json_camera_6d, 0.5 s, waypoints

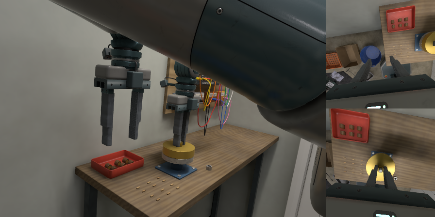R 56 117 773, -9 98 18, 64 -8 76, 22. L -102 68 533, -9 98 18, 64 -8 77, 69. Base. Camera 349, 9 -98 -18
{"right": {"position": [0.056, 0.117, 0.773], "rotation": [-0.761, -0.186, 0.621, 0.642, -0.075, 0.763], "gripper": 0.022}, "left": {"position": [-0.102, 0.068, 0.533], "rotation": [-0.765, -0.184, 0.618, 0.638, -0.075, 0.767], "gripper": 0.069}, "base": [0.000, 0.000, 0.000]}

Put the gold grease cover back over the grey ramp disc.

{"right": {"position": [0.059, 0.098, 0.770], "rotation": [-0.767, -0.184, 0.615, 0.635, -0.077, 0.769], "gripper": 0.032}, "left": {"position": [-0.102, 0.068, 0.533], "rotation": [-0.765, -0.184, 0.618, 0.638, -0.076, 0.767], "gripper": 0.069}, "base": [0.000, 0.000, 0.000]}
